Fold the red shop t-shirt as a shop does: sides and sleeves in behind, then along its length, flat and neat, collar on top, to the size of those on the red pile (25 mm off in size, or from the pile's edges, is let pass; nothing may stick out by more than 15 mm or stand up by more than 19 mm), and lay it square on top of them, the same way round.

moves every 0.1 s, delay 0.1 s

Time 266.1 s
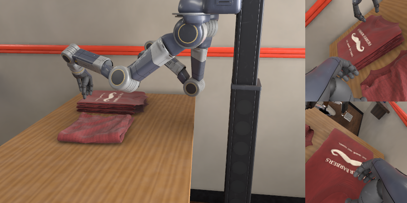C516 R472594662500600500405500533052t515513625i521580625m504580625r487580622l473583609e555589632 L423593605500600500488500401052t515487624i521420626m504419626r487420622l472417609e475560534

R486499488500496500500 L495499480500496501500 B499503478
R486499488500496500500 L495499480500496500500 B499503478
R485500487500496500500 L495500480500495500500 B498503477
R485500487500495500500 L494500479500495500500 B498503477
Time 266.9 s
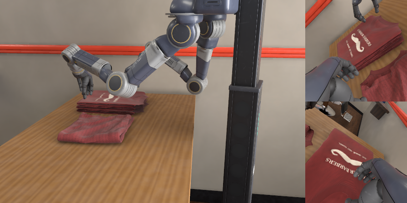C516 R473594662500600500406500533052t515513625i521580625m504580625r487580622l473583609e559587638 L423593605500600500487500401052t515487624i521420626m504419626r487420622l472417609e472565533

R485499486500495500500 L495499479500495500500 B499503475
R485499486500495500500 L494499478500495500500 B499503475
R484500487500495501500 L493500479500495500500 B499504476
R484500487500495501500 L494500479500495500500 B498504476
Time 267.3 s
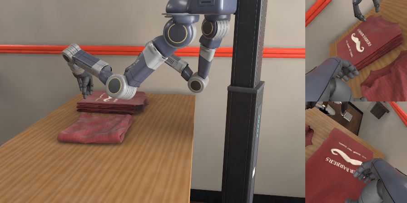C516 R473594662500600500406500533052t515513625i521580625m504580625r487580622l473583609e561586639 L423593606500600500488500401052t515487624i521420626m504419626r487420622l472417609e471568534

R484499487500496500500 L494499478500496500500 B498503476
R485499487500496500500 L494499479500496500500 B499503476
R486499488500495500500 L495499481500495500500 B499503477
R485500488500495500500 L494500481500495500500 B499503477
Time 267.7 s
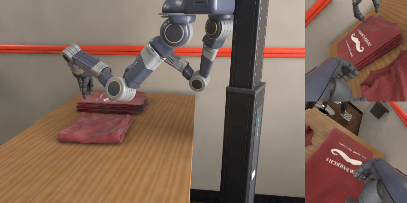C516 R473594662500600500406500533052t515513625i521580625m504580625r487580622l473583609e562584640 L423593606500600500487500401052t515487624i521420626m504419626r487420622l472417609e471570535

R485499488500496501500 L494499480500496500500 B498503478
R486499488500496501500 L495499481500496500500 B498503479
R487499488500496500500 L495499482500496500500 B499502480
R488499489500496500500 L495499483500496500500 B499502480
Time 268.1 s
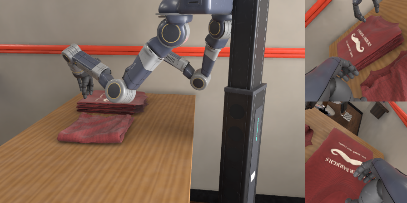C516 R473594662500600500406500533052t515513625i521580625m504580625r487580622l473583609e564582641 L423593605500600500487500401052t515487624i521420626m504419626r487420622l472417609e471572536

R488500491500496500500 L495500484499497500500 B499503480
R489500491500496500500 L496500484499497500500 B499503481
R489499491500497501500 L496499484500496500500 B499502483
R490499491500497501500 L496499486500497500500 B499502484
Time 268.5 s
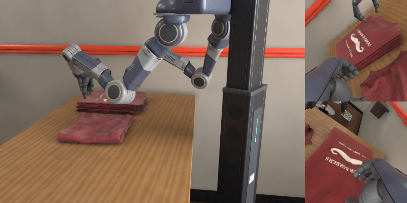C516 R473594662500600500406500534052t515513625i521580625m504580625r487580622l473583609e565581641 L423593606500600500487500401052t515487624i521420626m504419626r487420622l472417609e470574537

R491499491500497500500 L497499487500497500500 B499502485
R491499493500497500500 L497499488500497500500 B499502486
R492499493 L497500489500498500500 B499502487
R493500494500498500500 L497499490500498500500 B499502488
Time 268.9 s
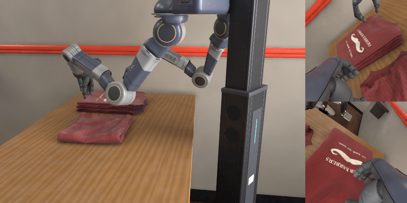C516 R473594662500600500406500534052t515513625i521580625m504580625r487580622l473583609e566579641 L423593606500600500487500401052t515487624i521420626m504419626r487420622l472417609e470575538

R494500494500498500500e497496505 L498499491500498500500 B500501490
R495499495500498500500 L499499492500498501500 B500501491
R496499497 L499499493 B499501492
R497500496500499501500 L499499494500499500500 B499501493
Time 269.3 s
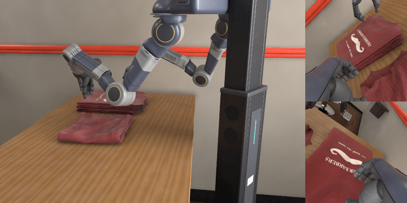C516 R474594663500600500406500534052t515513625i521580625m504580625r487580622l473583609e567578642 L423593606499600500486500401052t515487624i521420626m504419626r487420622l472417609e470576539

R498499496500499501500 L499499495 B500500495
R499499497500499500500 L500500497500499500500 B500500496
L500500499
R500500500 L501499499
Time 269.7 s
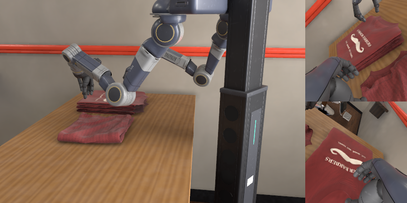C516 R474594663500600500406500534052t515513625i521580625m504580625r487580622l473583609e567578641 L423593606500600500486500401052t515487624i521420626m504419626r487420622l472417609e470576539

hold
hold
hold
hold
R501499496500503500500 L501500500
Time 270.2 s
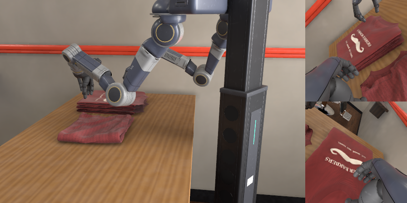C516 R474594662500600500406500534052t515513625i521580625m504580625r487580622l473583609e567578641 L423593606500600500486500401052t515487624i521420626m504419626r487420622l472417609e470576539

R501499492500506500500 L500500500
R501500488500507500500 L500501500500501500500
R501500486500508500500 L500501500
R500499485500510500500 L500501500500501499500
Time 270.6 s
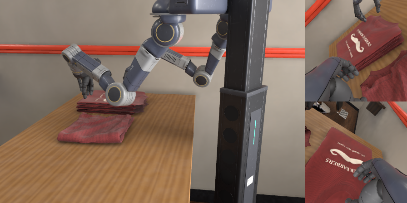C516 R474594659500600500409500542052t515513625i521580625m504580625r487580622l473583609e566579639 L423593606500600500486500401052t515487624i521420626m504419626r487420622l472417609e470576539

R500499483500511501500 L499501500500501499500
R501500481500512501500 L499502500500502499500
R500500480500513500500 L500503501
R500500479499514500500 L499503501500501500500
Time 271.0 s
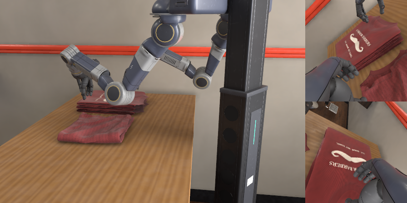C516 R473594651499600500418499558052t515513625i521580625m504580625r487580622l473583609e564580635 L422595606502600500484500401052t515487624i521420626m504419626r487420622l472417609e469575540

R500500477499514500500 L499504501500501500500
R500501476500514500500 L499504501500502499500
R500501475500515500500 L500504501
R499501475500516500500 L500504501500502500500
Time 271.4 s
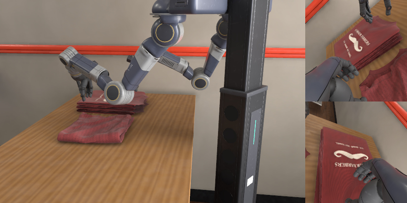C516 R473595640499600499435500576052t515513625i521580625m504580625r487580622l473583609e560580631 L421597607503600500481500402052t515487624i521420626m504419626r487420622l472417609e468574540

R499501474500516500500 L500504502
R499501474499515500500 L499504502500502499500
R499501474499515501500 L499505502
R499503475500515501500 L500505502500502499500
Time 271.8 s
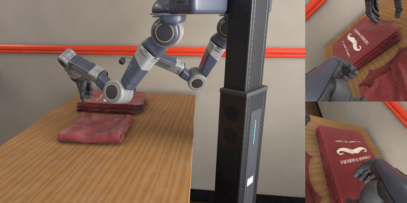C516 R471595628498600499455500589052t515513625i521580625m504580625r487580622l473583609e553578626 L420599608504600500479500402052t515487624i521420626m504419626r487420622l472417609e468573541

R499506474500514501500 L500505502500502500500
R499508475499513501500 L500505503499502500500
R499509476499513501500 L500505503499502500500
R499510477500513501500 L500505503500502500500
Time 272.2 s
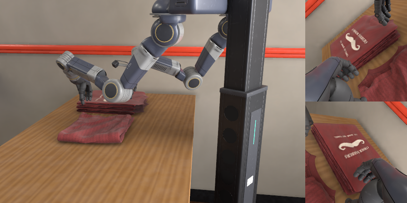C516 R470598618496600499472500596052t515513625i521580625m504580625r487580622l473583609e547576619 L420602609504600499476500403052t515487624i521420626m504419626r487420622l472417609e467572542

R499510478500511501500 L501505503
R500510480499510501500 L501504503500502500500
R500509482499509501500 L501504503
R500508484500508500500 L501503503500501500500
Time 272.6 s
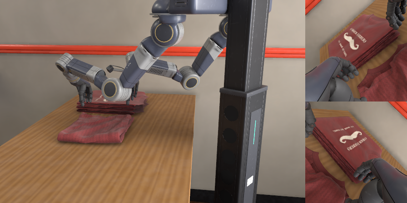C516 R470603609495600500489500599052t515513625i521580625m504580625r487580622l473583609e543575613 L420604610505600498473500404052t515487624i521420626m504419626r487420622l472417609e466571543

R500506488500506500500 L501503502
R500502493500503500500
R501500498 L501499500
hold
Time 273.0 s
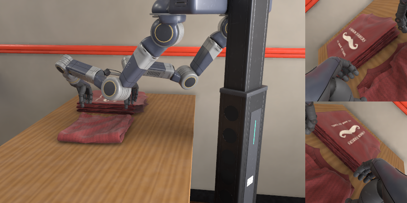C516 R469605605495600500496500600052t515513625i521580625m504580625r487580622l473583609e541573610 L419605611505600498473500404052t515487624i521420626m504419626r487420622l472417609e466571543

hold
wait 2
L502499500
R502499501 L503498501
hold
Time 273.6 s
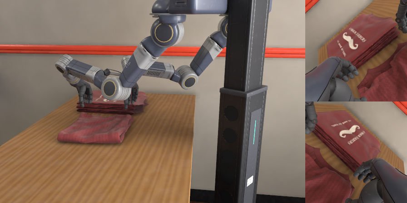C516 R469605605495600500496500600052t515513625i521580625m504580625r487580622l473583609e541574610 L420605611505600499473500404052t515487624i521420626m504419626r487420622l472417609e466571543

hold
hold
R501503499 L501504499
R501508499 L501508499
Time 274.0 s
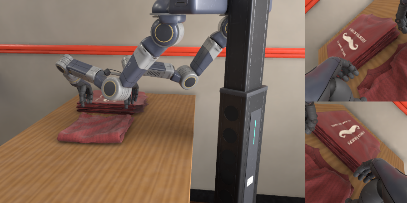C516 R469605605495600500496500600052t515513625i521580625m504580625r487580622l473583609e541574610 L420605611505600499473500404052t515487624i521420626m504419626r487420622l472417609e466572543

R500512500 L502511499
R500514500499501501500 L502514499500501500500
R500515499 L502516499
R500516499 L502516499
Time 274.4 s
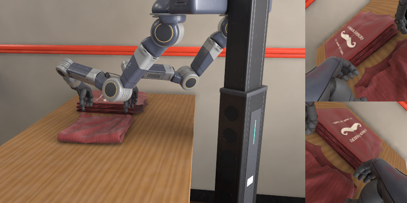C516 R469611605495600499497500600052t515513625i521580625m504580625r487580622l473583609e543575609 L420611611505600498472500404052t515487624i521420626m504419626r487420622l472417609e467573543

R500516499 L502516499
R500515500 L502514499500500500500
R501512500 L502512499
R501509499 L502509499
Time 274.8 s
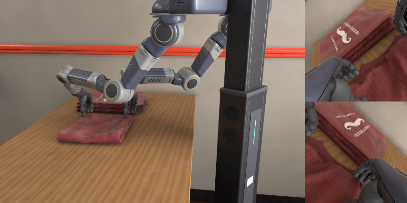C516 R468618604494600499497500600052t515513625i521580625m504580625r487580622l473583609e544576609 L420618610505600498472500404052t515487624i521420626m504419626r487420622l472417609e468574543

L502505499
R501501500
hold
hold
R501499500
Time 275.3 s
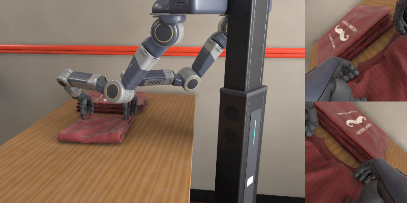C516 R468620604494600499497501600052t515513625i521580625m504580625r487580622l473583609e544576609 L420620610505600498472500404052t515487624i521420626m504419626r487420622l472417609e469574543

R501500500 L501500500
R501501500 L501502500
R501502500t500500499 L502503500
L502504500
R501501500 L502505500
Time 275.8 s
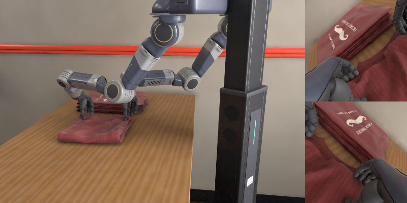C516 R468621604494600499497501600052t515513624i521580625m504580625r487580622l473583609e544576608 L420622610505600498472500404052t515487624i521420626m504419626r487420622l472417609e469574543

R501502500 L502505500
L502506499
R501502501t500500501 L502506499
Lt501499501
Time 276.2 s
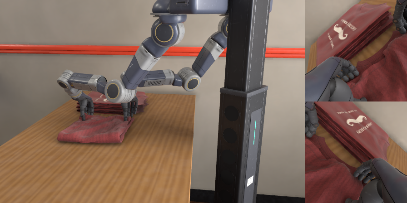C516 R468621604494600499497501600052t515513624i521580625m504580625r487580622l473583609e544576608 L420622610505600498472499404053t515488624i521420626m504419626r487420622l472417609e469574543

R501502501 L502505499
Lt501498501
L502505499501500499500
Rt499501500
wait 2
R501502500m500501500 Lt500498500
hold
Rt500502500 L502505499t500497500
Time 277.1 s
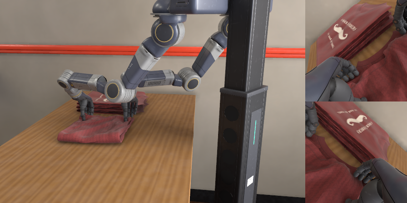C516 R468622604494600499497501600052t515513624i521580625m504581625r487580622l473583609e544576608 L420622610505600498472499404052t515487625i521420626m504419626r487420622l472417609e469574543

R501502500 L502504499
hold
L502505499
Lt501497500
hold
Lt501497499
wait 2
Rt500506500i500495500m500495500r500495499l500496500 Lt500494500i500505499m500506499r500505500l500505500
Rt500505500 Li500505500
Ri500495500m500495500r500495500l500496500 Lt500495501i500505500r500505500l500505500
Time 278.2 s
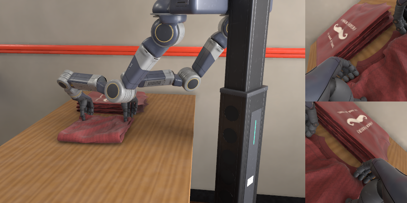C516 R468622604494600499497501600047t515515625i521577625m504577625r487577621l473580609e544576608 L420622610505600498472499404048t515486624i521423625m504424625r487423622l472421609e469574543

R501503501t500505500i500495500m500495500r500495500l500496500 Lt500500501i500504500m500505500r500505500l500505500
Ri500495500m500495500r500495500l500496500 Li500505500r500505500l500505500
Ri500495500m500495500r500495500l500496500 Li500505500m500504500r500505500l500505500
Rt500506500i500495500m500495500r500495500l500496500 Li500505500m500505500r500505500l500505500
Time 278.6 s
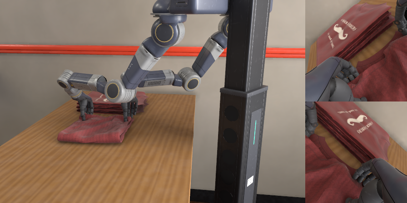C516 R468622604494600499497501600042t515515625i521571626m504571625r487570621l473575609e544576608 L420622610505600498472499404043t515487625i521430625m504429625r487430622l472427609e469574543

Ri500495500m500495500r500495500l500496500 Lt500499500i500505500r500505500l500505500
Rt500507500i500494500m500495500r500495500l500496500 Li500505500m500504500r500505500l500505500
Rt501502500i500494500m500495500r500495500l500496500 Li500505500m500505500r500505500l500505500
Ri500494500m500495500r500495500l500495500 Li500505500r500505500l500505500
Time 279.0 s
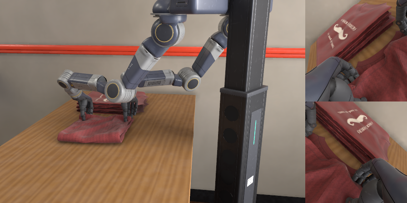C516 R468622604494600499497501600036t514515625i521566626m504567625r487565622l473570609e544576608 L420622610505600498472499404038t515487624i521435625m504434625r487435622l472433609e469574543

R501502501i500494500m500495500r500495500l500495500 Li500505500m500505500r500505500l500505500
Ri500493500m500495500r500495500l500495500 Li500505500m500505500r500505500l500505500
Ri500493500m500494500r500495500l500495500 Li500506500m500505500r500505500l500505500
R502503500i500492499m500494499r500495500l500495500 Li500506500m500505500r500505500l500506500
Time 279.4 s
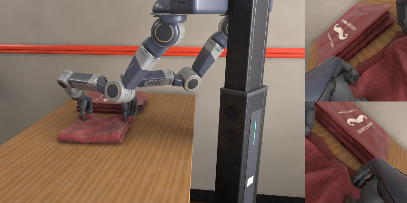C516 R468622604494600499497501600031t515514625i521559626m504562626r487558622l473564609e544576608 L420622610505600498472499404032t515488624i521441626m504440625r487441622l472439609e469574543

Ri500492499m500494499r500495500l500494500 Li500506500m500505500r500505500l501506500
Ri500493499m500494499r500495500l500494500 Li500506500m500505500r500505500l501506500
R501502500i500494499m500495500r500495500l500494500 Li500506499m500505500r500505500l500506500
Ri500494498m500495500r500495500l500494500 Li500507499m500505500r500506500l500505500
